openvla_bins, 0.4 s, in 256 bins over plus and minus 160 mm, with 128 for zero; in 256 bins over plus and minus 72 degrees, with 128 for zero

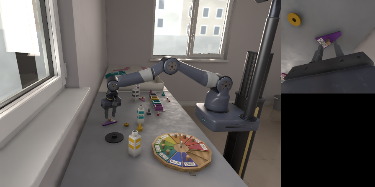R -190 138 1081, -16 87 47, -80 16 -58, 37. Base. Camera 531, 3 -95 -32

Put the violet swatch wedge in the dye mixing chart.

127 148 135 128 128 128 87 128 128 128
